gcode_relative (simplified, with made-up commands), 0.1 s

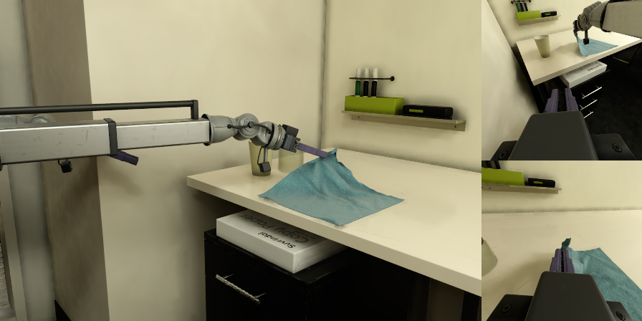R 1024 -447 841, 88 -33 -35, -35 -94 0, 2. L 629 -124 828, 82 -41 -41, -45 -89 0, 13. Camera 149 -1140 1068, 63 74 -22, 76 -65 0

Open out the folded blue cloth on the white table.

T1 G91 G1 X5.3 Y6.6 Z-8.3 A0.4 B2.4 C3.6 S3.4
